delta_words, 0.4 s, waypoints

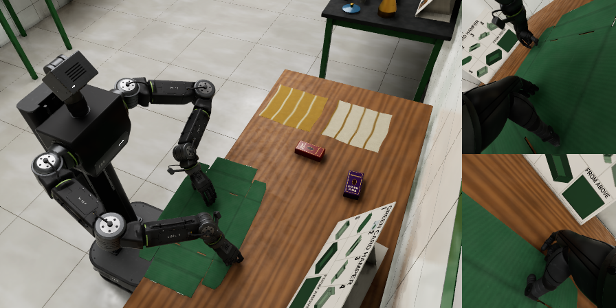R -95 1266 617, -16 98 8, 87 18 -46, 34, tips 13 7 93, 13 71 93, 5 37 62, -8 34 56, -18 33 50. L -203 1250 876, -1 100 2, -62 -2 79, 81, tips 13 11 103, 18 -89 104, 4 -89 105, -11 -90 102, -24 -88 86. Base. Camera 2075, -5 75 66, 100 7 0

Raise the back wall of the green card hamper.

R left 15 down 3 away 5 tipaway 0 close 1t500500500i500500500m500500500r500500500l500500500 L left 1 down 4 tipaway 0t500500500i500500500m500500500
